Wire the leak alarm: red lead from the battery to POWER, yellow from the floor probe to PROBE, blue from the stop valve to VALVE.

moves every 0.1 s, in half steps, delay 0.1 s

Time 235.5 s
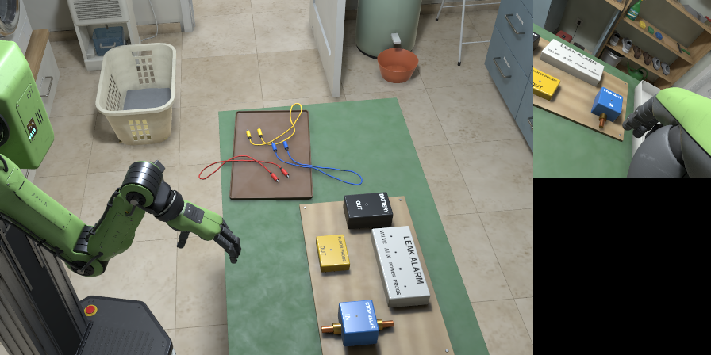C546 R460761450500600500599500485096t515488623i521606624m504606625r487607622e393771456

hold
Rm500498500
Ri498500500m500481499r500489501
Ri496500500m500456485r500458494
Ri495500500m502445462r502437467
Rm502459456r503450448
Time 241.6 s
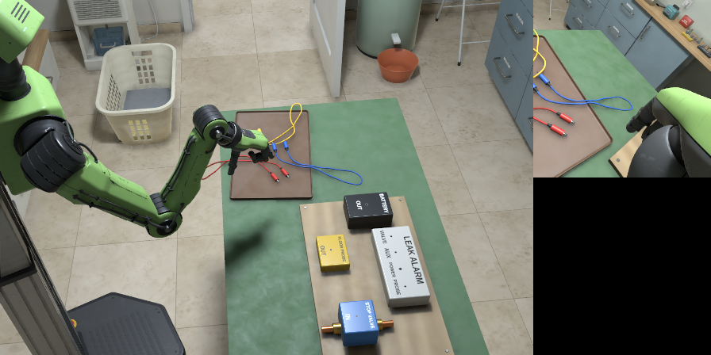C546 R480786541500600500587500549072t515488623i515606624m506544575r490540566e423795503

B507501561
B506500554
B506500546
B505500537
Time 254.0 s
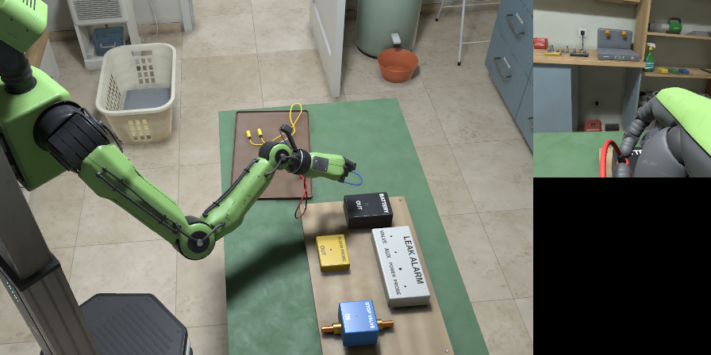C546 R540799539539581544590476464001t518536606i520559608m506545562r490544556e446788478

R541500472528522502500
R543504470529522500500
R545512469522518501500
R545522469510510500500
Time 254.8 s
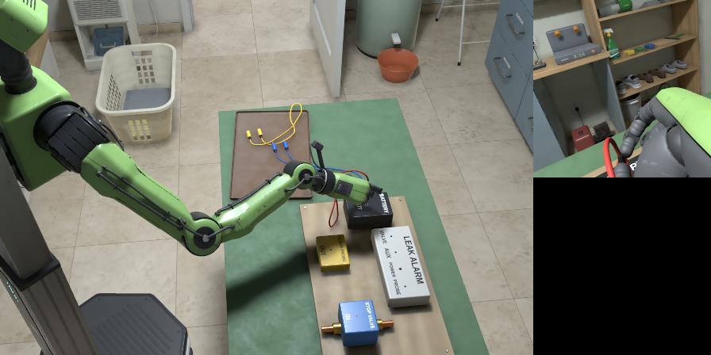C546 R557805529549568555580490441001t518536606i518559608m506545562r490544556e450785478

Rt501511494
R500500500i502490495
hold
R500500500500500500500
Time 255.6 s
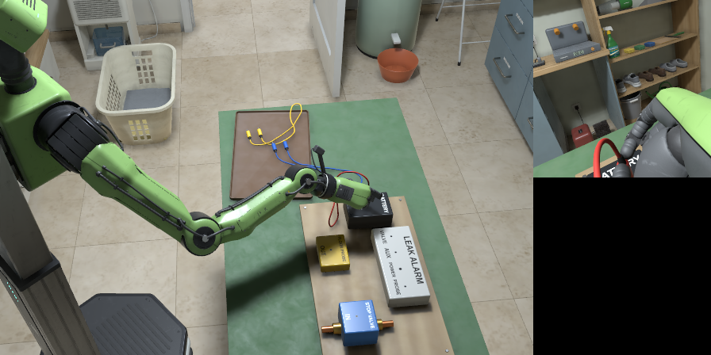C546 R557807529548568555580491441001t518536607i518558608m506545562r490544556e450785479

R498512502
R498510500500498500500
R500510500
R500508500
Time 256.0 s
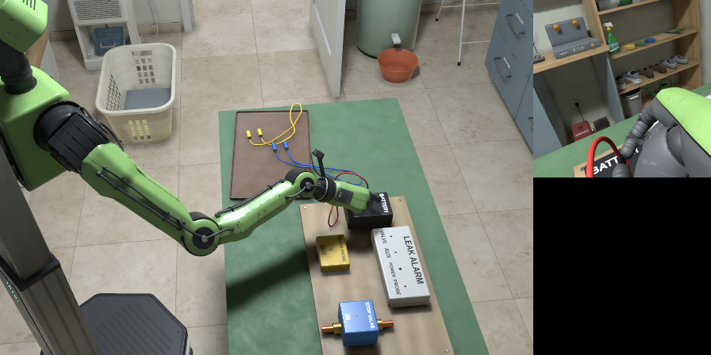C546 R557811529547568556581492442001t518536607i518558608m506545562r490544556e449786479

R500506502
R500506502
R500508498502498498500
R503512497509498494500t501513492i503488493
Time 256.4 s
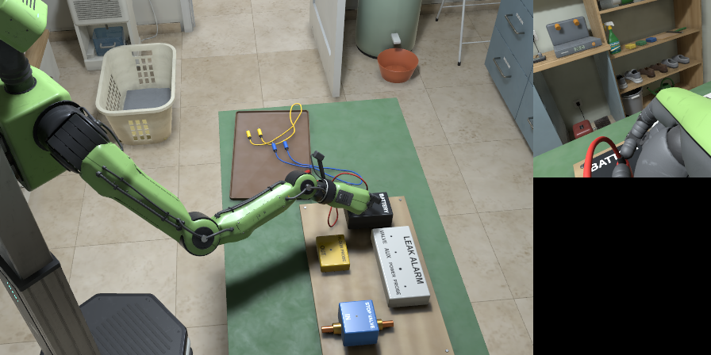C546 R557812529547568556581492442001t518536607i518558608m506545562r490544556e449786479

R505514495509498494500t501515491i503486492
R503510495505498497500t501517489i501485490
R503506497t502518489i500483488
Rt503520487i504480485
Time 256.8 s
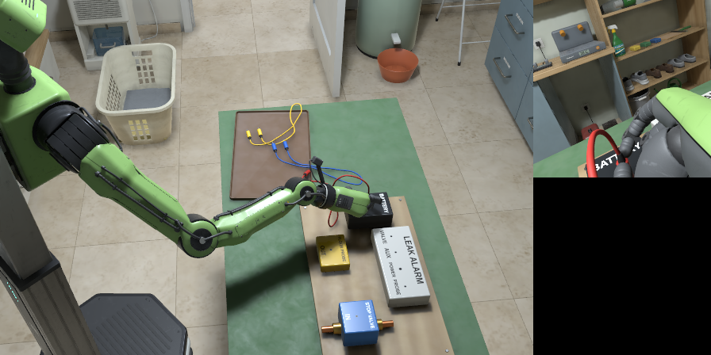C546 R557812529549563561582492443000t517537606i519559609m506545562r490544556e448786478

Rt503521487i504479485
hold
hold
hold
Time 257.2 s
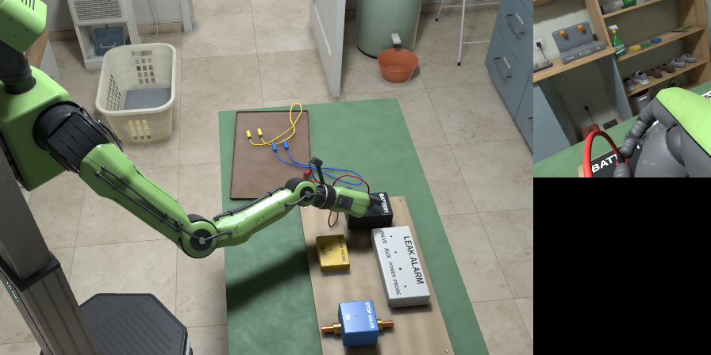C546 R557813529549563561582492443000t517537606i519559609m506545562r490544556e448786478

R502512498
R502518498
R505524497
R505528497500498502500
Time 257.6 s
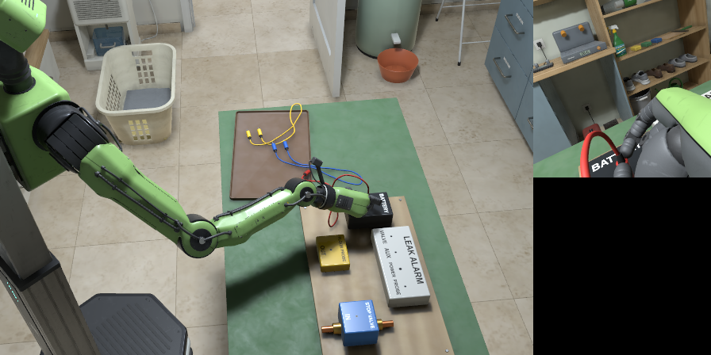C546 R557813529549562561582491443000t517537606i519559609m506545562r490544556e448786478

hold
hold
R505518495
hold
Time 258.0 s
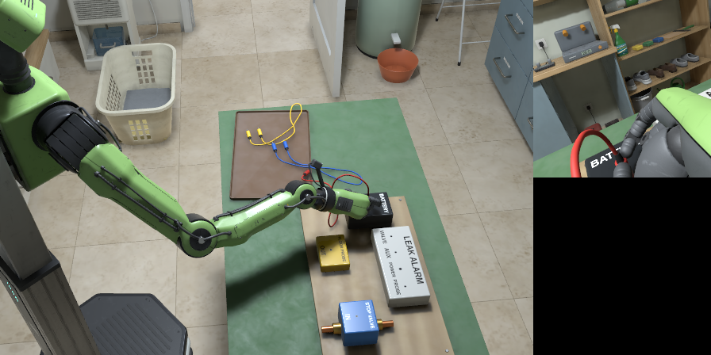C546 R557814529548562562583491444000t517537605i519559609m506545562r490544556e448787478

hold
R505510497
R505504497499502504500
R505498497500502502500
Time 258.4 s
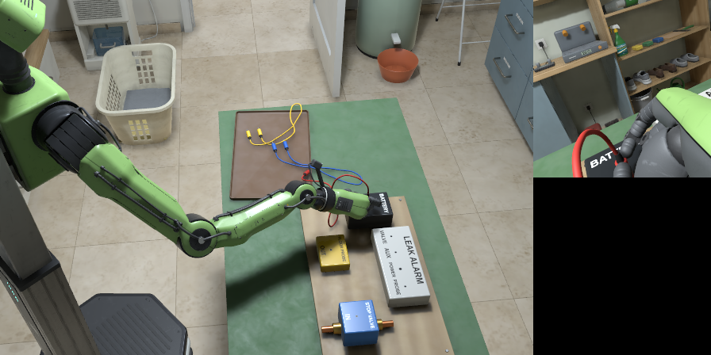C546 R557814529548562562582491444000t517537606i519559609m506545562r490544556e448787478

R505494497t502520488i504479484
hold
hold
R502498498t502516491i503484488
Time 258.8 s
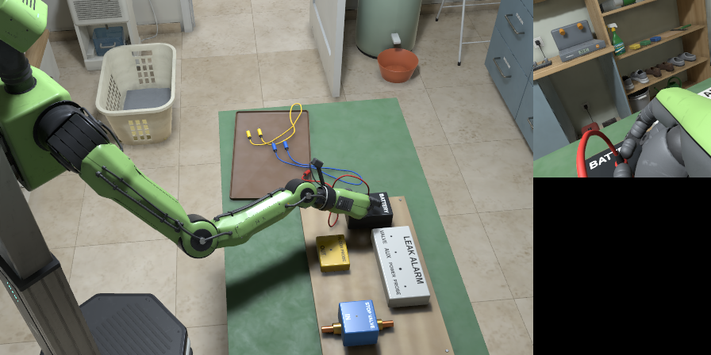C546 R557814529548563561582492443000t517536606i519558609m506545562r490544556e448787478

R502500498t501506497i501494496
Rt500499500i500501500
Rt500498500i500502500
Rt500496500i500504500
Rt500495500i499505500
R502500500t500491502i499508500m500499505r500498504
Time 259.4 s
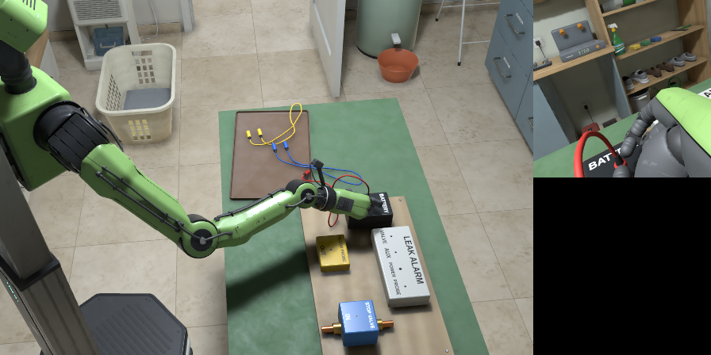C546 R557814528548563561582492443005t517533606i519561609m506545562r490544556e448786478

Rt500494501i499506499m500499506r500497506
Rt500497500i499503499m500500506r500497507
R497494497m500500506r500499505
R490484490498502500500m500500506r500500504
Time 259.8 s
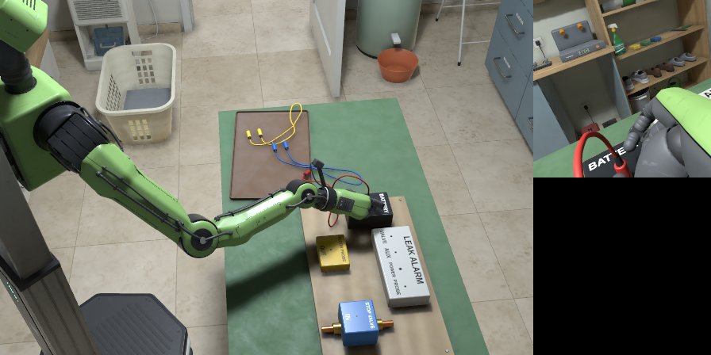C546 R557814528549563561582492443014t517527607i517567608m506544570r490540563e448786478

R480476479498502498500
R465470472
R450470467500502498500r500500501
R434470464
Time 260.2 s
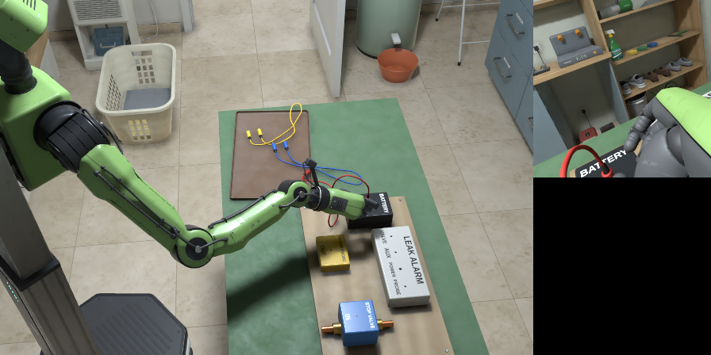C546 R552809523550562560581490442014t517527606i517567608m506544574r490541565e446786470

R426470464496500499500
R424466465485498501500
R429464471477500501500
R443460480471502500500
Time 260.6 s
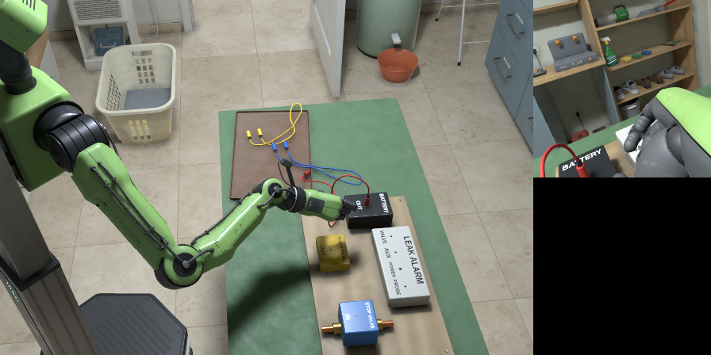C546 R536801515551566555581486443014t517527606i517567608m506544574r490540566e442778450

R460456487465504499500
R477450495463504500500
R494442501463504500500
R507438508467502501500
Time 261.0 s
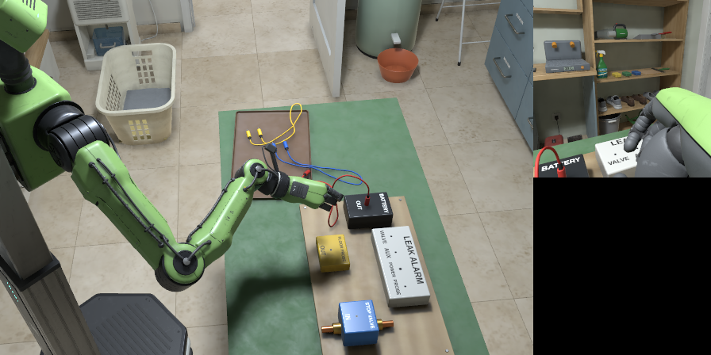C546 R529791511552578535579471446014t517527606i517567608m506544574r490540566e444771445

R512452509472500504500
R511496506484498507500
R507526504495496505500
R504520501
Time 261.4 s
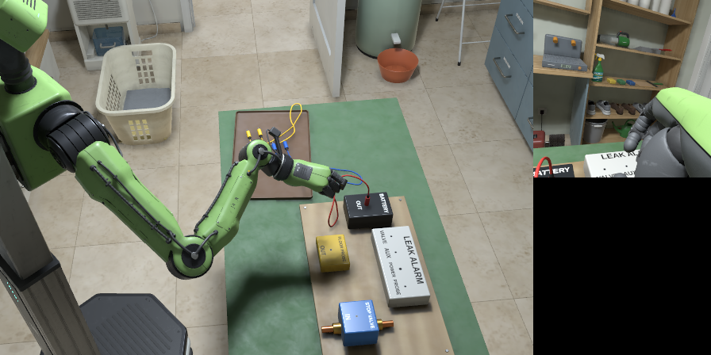C546 R531786513549584522581466452014t517527606i517567608m506544574r490540566e448775454

hold
hold
hold
hold
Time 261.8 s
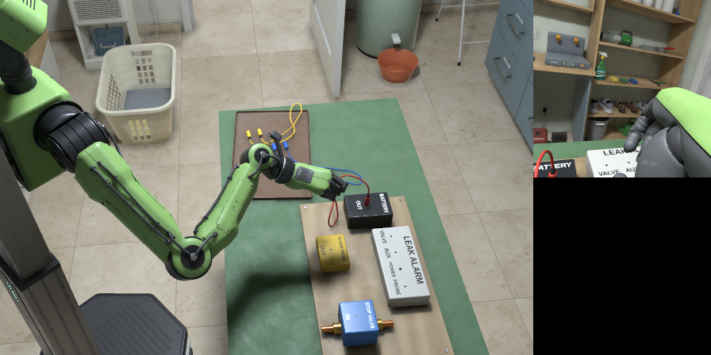C546 R531787513549584523581466452014t517527606i517567608m506544574r490540566e447776454

hold
B496500509
B490500525
R498498502500500500500 B483499542
B480499550
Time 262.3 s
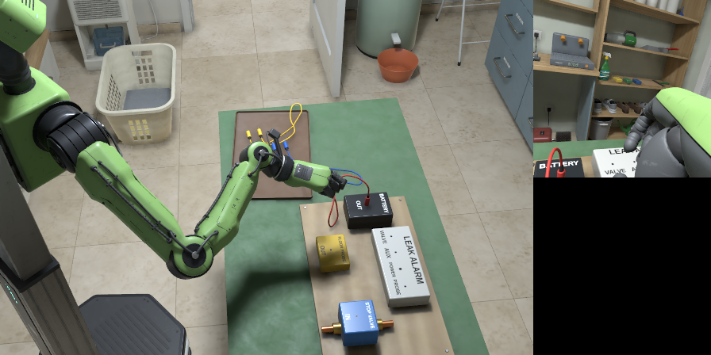C546 R530788517548584524583466455014t517527606i517567608m506544574r490540566e447776455

R498498501 B481499546
B486500532
R502502501 B494500514
R503502499
